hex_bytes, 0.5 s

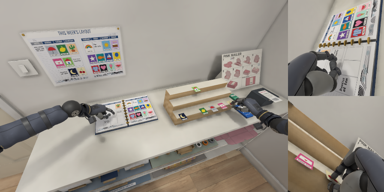R 576 528 499, -20 71 68, -20 -70 68, 0, tips 15 36 124, 16 58 126, 6 43 74, -10 40 66, -21 39 59. L -237 556 406, 2 100 3, -56 4 -83, 0, tips 33 -78 94, 29 -110 121, 6 -41 64, -10 -37 59, -22 -38 54. Base. Head -9 42. Camera 604, 0 67 74, 100 0 0

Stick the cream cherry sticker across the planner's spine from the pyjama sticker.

8068037B6800800800FFF80283C8018027D17FA800800800800800800800800800800800800800800800FFF800800800800800800800800800800800800800800800800800800800800
